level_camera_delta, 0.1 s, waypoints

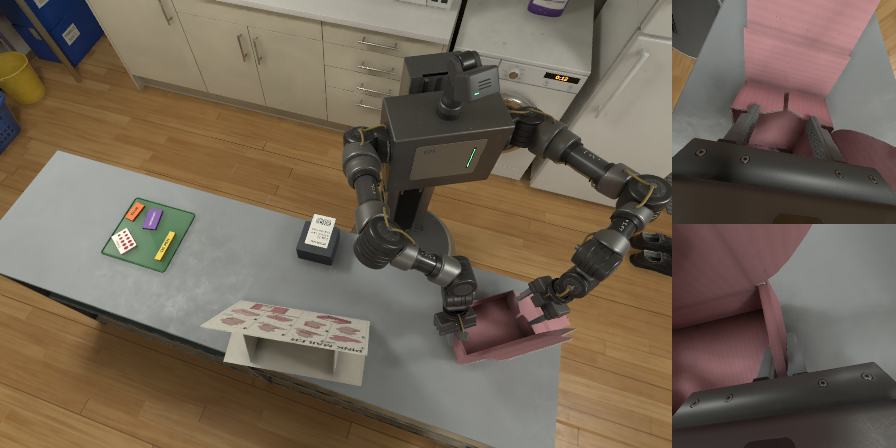R 326 1238 263, 12 90 -41, -96 0 -27, 9. L 537 1182 339, -30 95 -9, 27 -1 -96, 66. Base. Camera 1261, -2 88 47, 100 2 0

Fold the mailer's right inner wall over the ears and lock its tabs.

R501501496497500499491 L501513500501500498500 B501500500
